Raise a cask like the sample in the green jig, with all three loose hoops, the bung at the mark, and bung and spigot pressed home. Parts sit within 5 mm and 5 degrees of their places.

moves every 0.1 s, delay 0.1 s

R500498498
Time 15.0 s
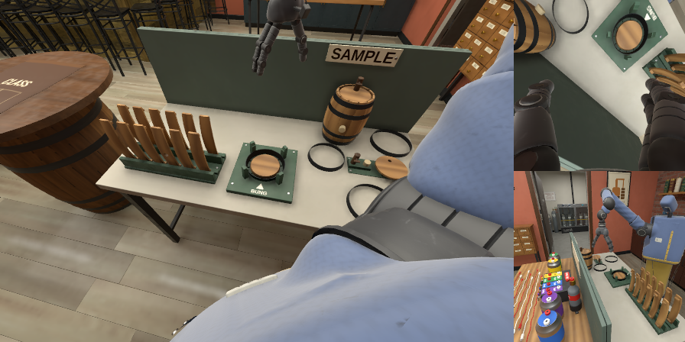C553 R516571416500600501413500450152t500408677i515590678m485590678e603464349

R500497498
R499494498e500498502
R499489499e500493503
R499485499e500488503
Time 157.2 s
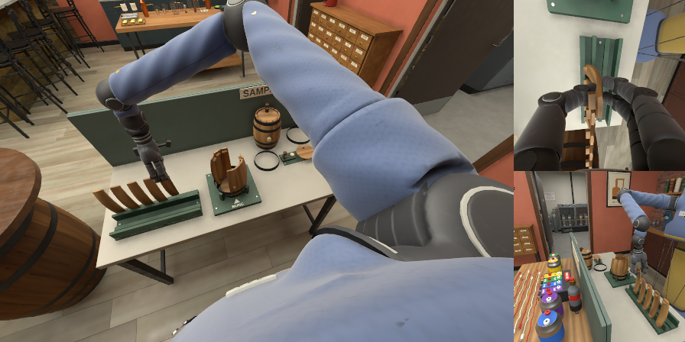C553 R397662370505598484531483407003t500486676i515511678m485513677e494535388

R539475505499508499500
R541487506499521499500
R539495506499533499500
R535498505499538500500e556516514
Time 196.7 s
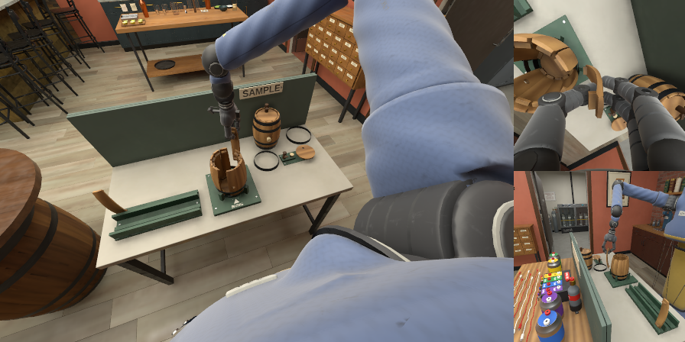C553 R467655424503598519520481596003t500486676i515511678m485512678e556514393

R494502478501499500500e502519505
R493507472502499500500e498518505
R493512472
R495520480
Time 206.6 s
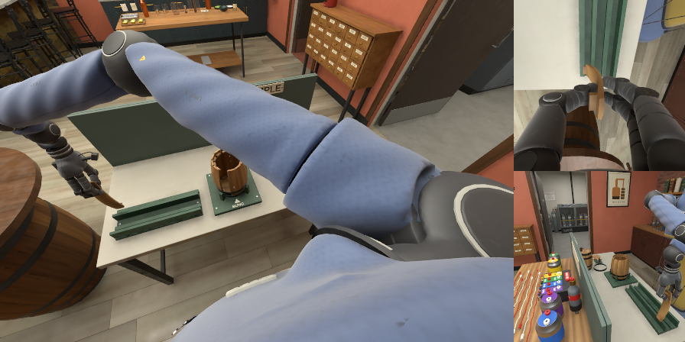C552 R339660350506599484532483407003t500487676i515512677m485513678e440543352

R550480505499503499500e545481543
R556491505498504500500e549482543
R558496504498506500500e550482539
R558498504499508499500
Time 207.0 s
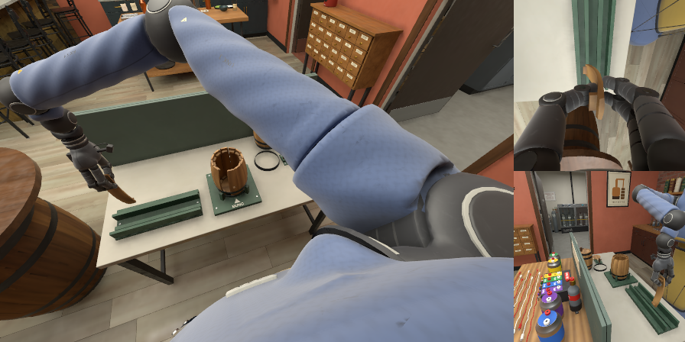C553 R360655352504598483527482405003t500487676i515512677m485513678e461534369

R557499503499508499500
R556500503499508499500
R557500503499508499500
R555500503499507499500e551502525
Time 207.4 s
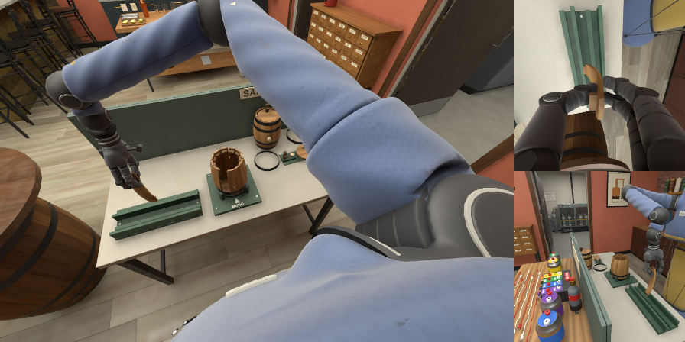C553 R384655354502598482515482403003t500487676i515512677m485513678e484533384

R556500503499508499500e552500522
R556499503499508499500
R556499503500508499500
R555499503500507499500
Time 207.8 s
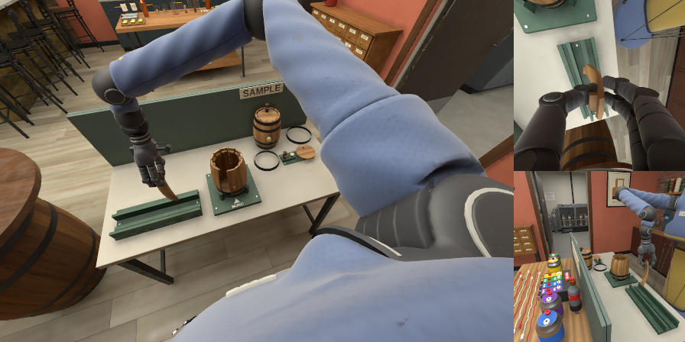C553 R407655356500598482504482402003t500487676i515512677m485513678e507533393

R555499503499507499500e553502512
R555499503499508499500e556500510
R554499503500508499500
R555499503500508499500
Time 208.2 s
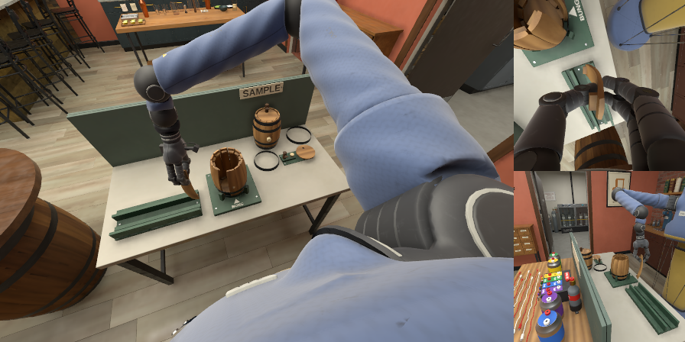C553 R431655358498598482492482402003t500487676i515512677m485513678e531533397

R553498505499507499500
R550498507499507499500e555502500
R540499507500506500500
R528499506500504500500
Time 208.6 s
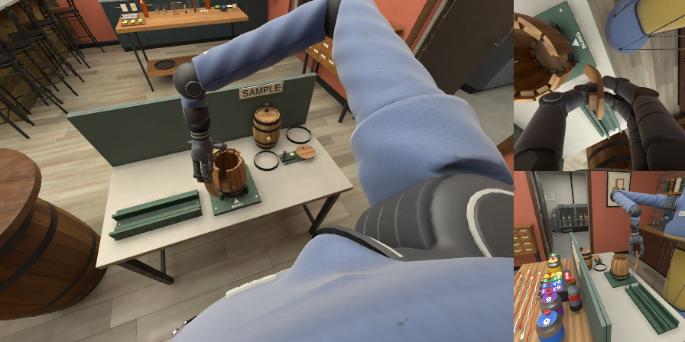C553 R451655361496598481482481403003t500487676i515512677m485513678e554534398

R514499503500502499500
hold
hold
hold
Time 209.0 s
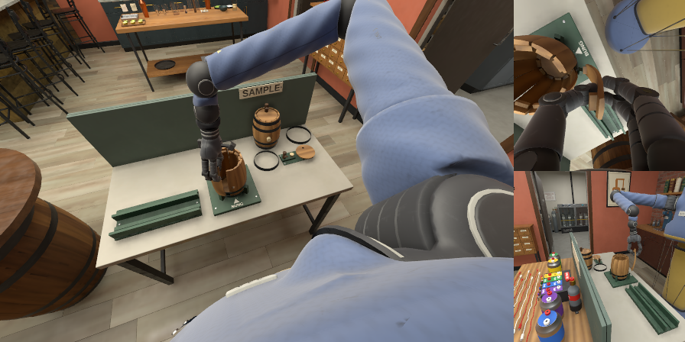C553 R455655362496598481480481404003t500487676i515512677m485513678e558535398

R501498499
hold
hold
hold
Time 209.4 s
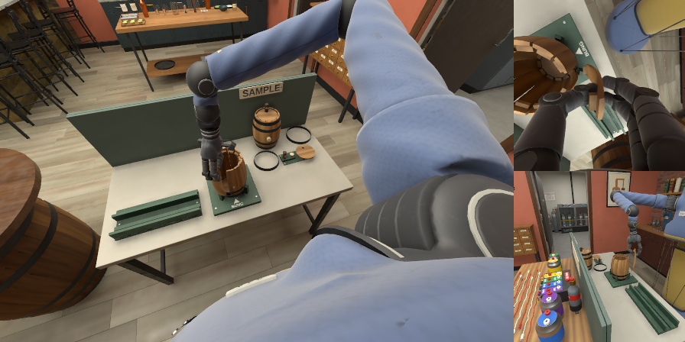C553 R455655362496598481480481404003t500487676i515512677m485513678e558535398

hold
hold
hold
R498499498
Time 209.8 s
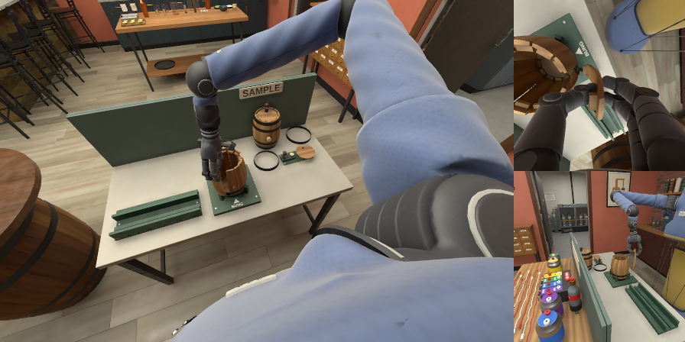C553 R455655362496598481480481404003t500487676i515512677m485513678e558535398

R497499498
hold
hold
R500498499
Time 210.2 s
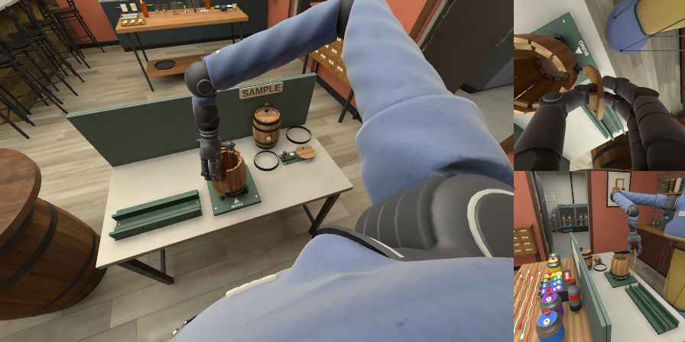C553 R455655362496598481480481404003t500487676i515512677m485513678e558535398

hold
R502500507
R505502516499499501500
R507506524498499501500
R508510526498499501500e513505499
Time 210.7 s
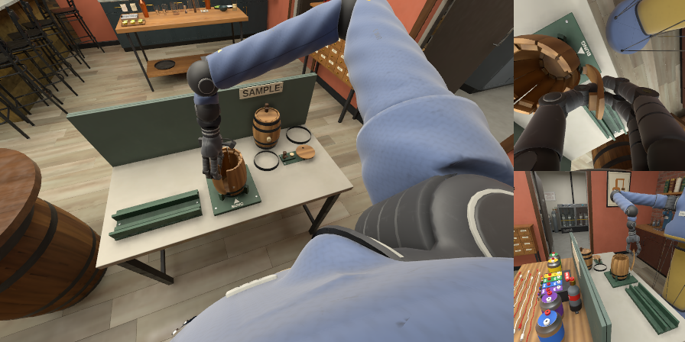C553 R456656367496598480481480404003t500487676i515512677m485513678e562536398

R505517519
R502525509
R500528501
R499525499
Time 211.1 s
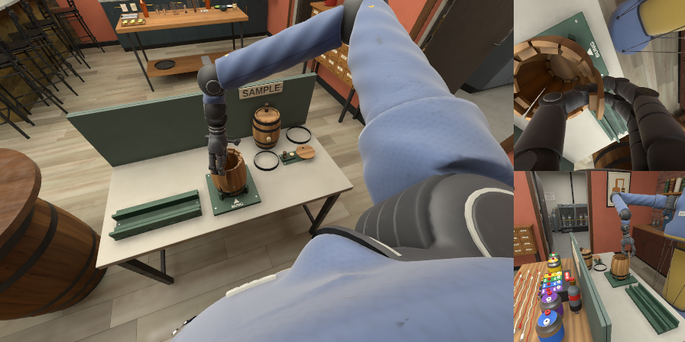C553 R458665374496598478482478404003t500487676i515512677m485513678e562541398

R500519499
R500516499
R500514499
R500514499e498508501
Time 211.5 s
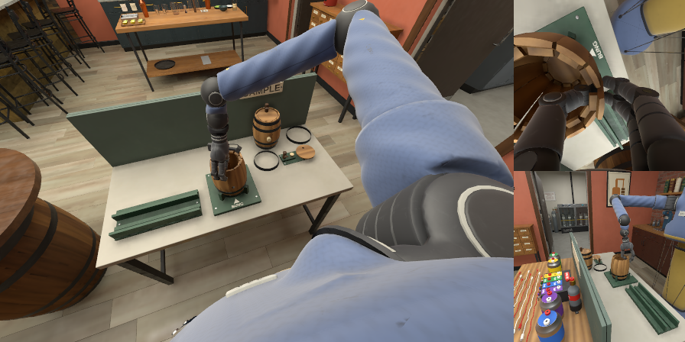C553 R458674375496598479482478404003t500487676i515512677m485513678e561546398

R500508499
hold
R499499498
hold
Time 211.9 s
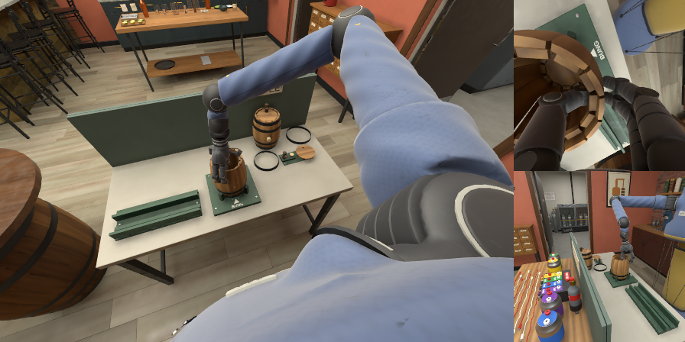C553 R458677375495598479482478404003t500487676i515512677m485513678e560547399

Rt500518491i500485494m500484493
Rt500508497i500494498m500493498
Rt500499500i500501500m500501500
Rt500498500i500502500m500502500
Rt500497500i500503500m500503500
Rt500497500i500503500m500503500
hold
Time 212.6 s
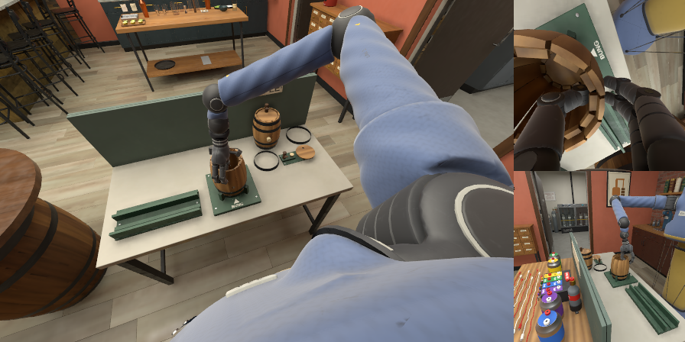C553 R458677375495598479482478404011t500483676i515516678m485517678e560548399

Rt500498500
Rt500497500i500502500m500502500
R500496500t500490500i500510500m500509500
R500493502t500490500m500509500
R501490504
R501488505
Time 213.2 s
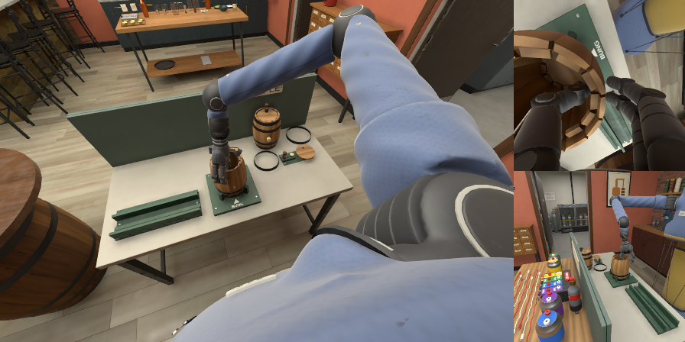C553 R458676376495598479482478404028t500474676i515525678m485525678e561546398

R501480505
R502471506
R506464510500499500500e512478496
R510461517501497501500t500497500i500503500m500503500
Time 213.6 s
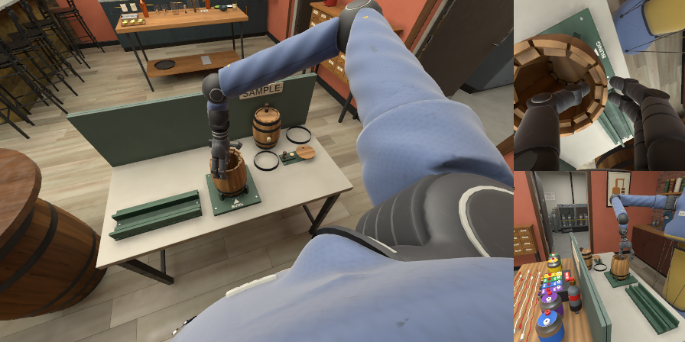C553 R459667379495598479482479404032t500472676i515527678m485526678e565540397

R519469526502494501500t500489500i500511500m500511500
R529481535502490501500t500481500i500519500m500519500
R533492539503486501500t500475500i500525500m500525500e525492494
R535499541504484502500t500473500i500528500m500528500e523492493
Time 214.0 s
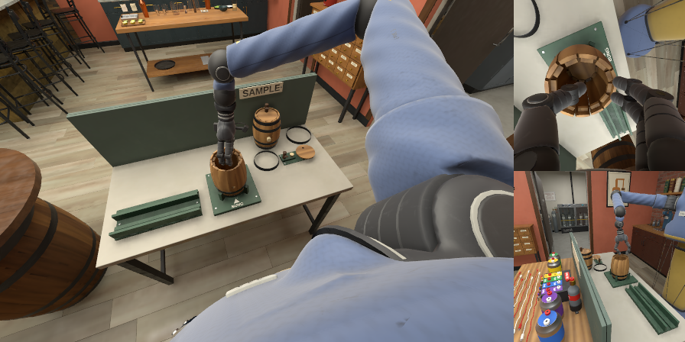C553 R469656392495598481494481402058t500459676i515539678m485539678e575533395

R533506539505483502500t500472500i500528500m500529500
R532512538505483501500t500472500i500528499m500529499
R531517536505482501500t500472500i500526500m500523500
R530523535505482501500t500473497i500528496m500527496
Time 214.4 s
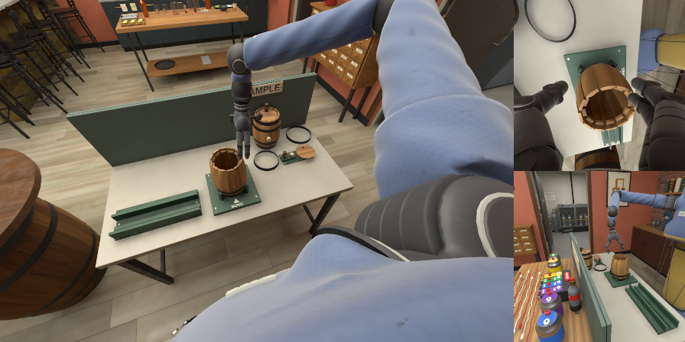C553 R483659409497599486519486403126t500425677i515573678m485574679e583533392

R529529533506483501500t500481496i500521495m500521495e509509499
R528533532506483501500t500489496
R525535529505483501500t500494497e506523501
R523538526505483500500t500497498e508530501
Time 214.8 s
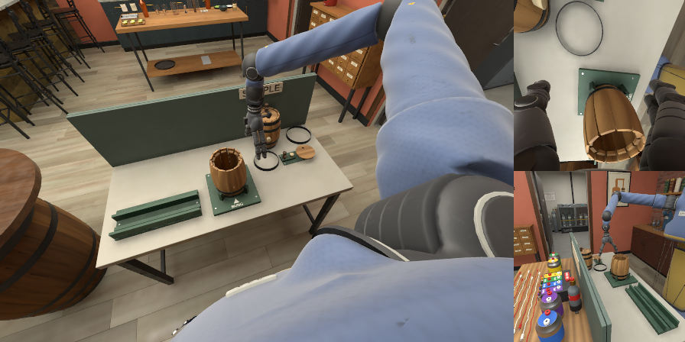C553 R495672424498600491544493410152t500402673i515597674m485597674e586539392

R522541525505482500500t500499499
R521542524505483500500
R519542522505485500500e502531501
R517542520504487500500
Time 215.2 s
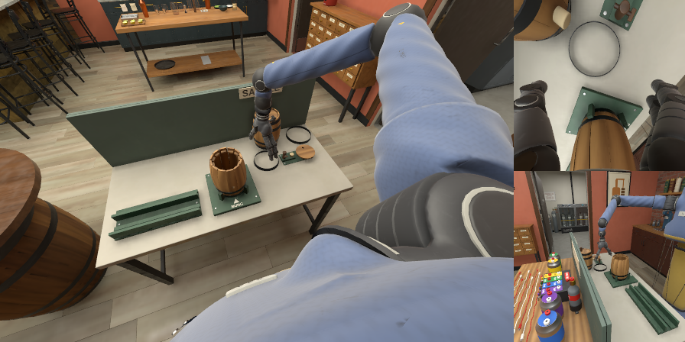C553 R505690435500600496565497424152t500400672i515598674m485598674e587549392

R514536516503490500500
R510525511503493500500
R505514505
hold
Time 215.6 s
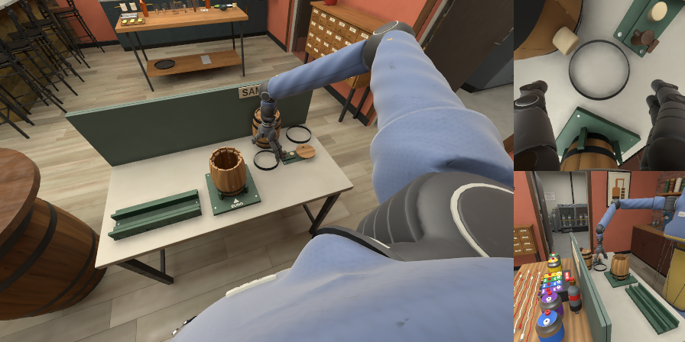C553 R511703442500600499575499434152t500400672i515598674m485598674e586555393

R499498499501500500500
hold
hold
R499509499
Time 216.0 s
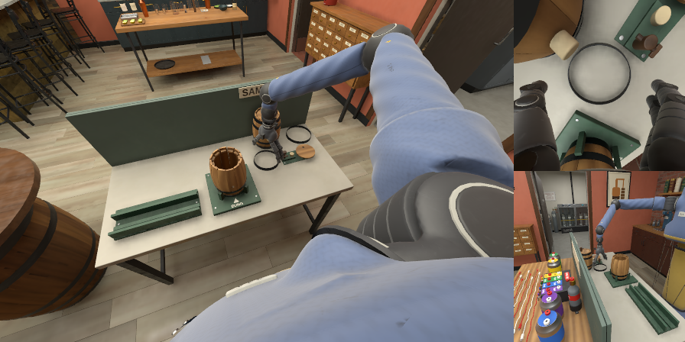C553 R511703442500600500575500434152t500400672i515598674m485598674e586555393

R499519499
R500527498
R499529498
R500525498
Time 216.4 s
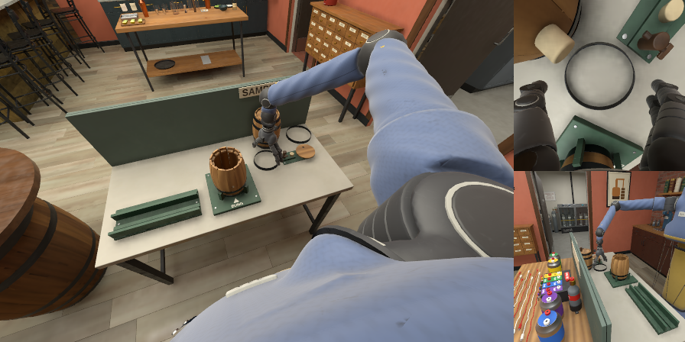C553 R511713442500600500575499434152t500400672i515598674m485598674e583562394

R500518498501500501500
R500509499
hold
R499498499
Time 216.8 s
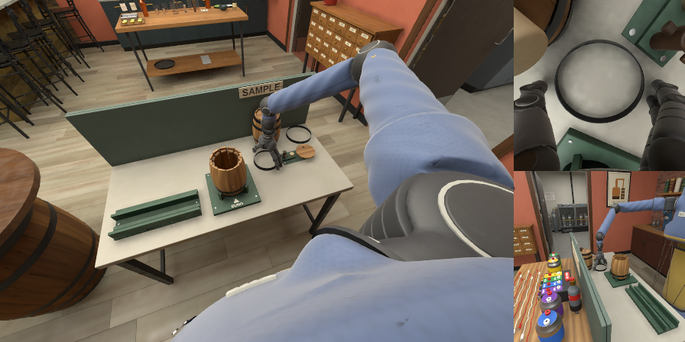C553 R511720442500600500575500434152t500400672i515598674m485598674e582565394

Rt500506503i500497502m500496502
Rt500514504i500489504m500488504
Rt500513504i500489504
Rt500508502i500490503m500491503
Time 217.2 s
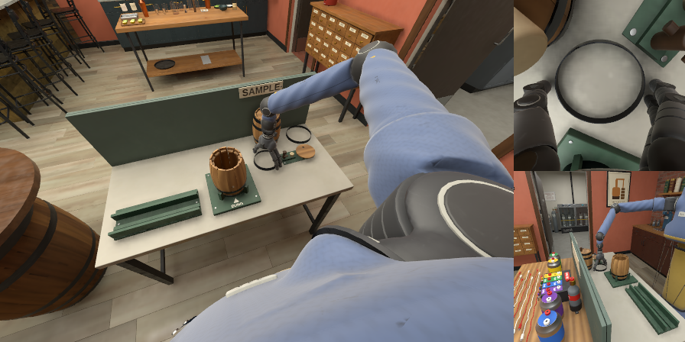C553 R511720442500600500575500434152t500411676i515590677m485589677e582565394

Rt500499501i500492501m500493501
Ri500494501m500498501
Rt500493498i500497501m500497501
Rt500507503i500493503m500490504
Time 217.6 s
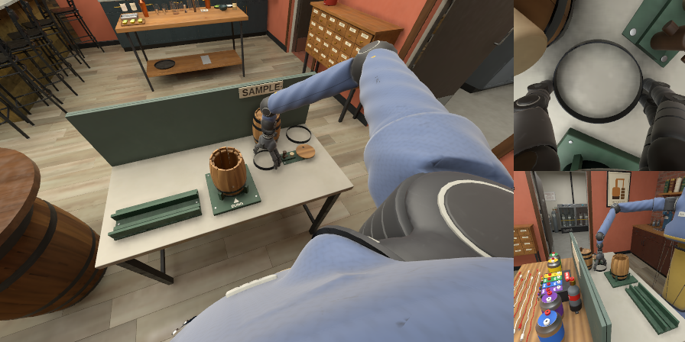C553 R511720442500600500575501434152t500409676i515583678m485585678e582565394

Rt500516505i500482504m500481504
Rt500521506i500480504m500479504
Rt500523507i500479503m500478503
Rt500526507i500478502m500477502
